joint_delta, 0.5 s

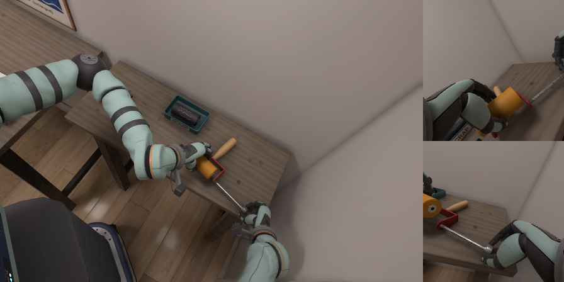R joints 54 35 -30 79 86 -68 39, 618 -99 845, -16 47 -87, 94 33 0, 10, tips 13 23 104, 13 54 105, 6 38 53. L joints 73 41 -68 112 58 -113 142, 553 69 887, 28 -11 -95, -91 -33 -23, 35, tips 13 -14 104, 18 -62 105, 4 -62 105. Torso joints 202. Base. Camera 348 -158 1616, 32 34 -89, 89 -44 15

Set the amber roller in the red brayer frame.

R500500500500500500500490t502511497i501490497m500500500 L503484497482490507492485t501489498i500508498m500504499
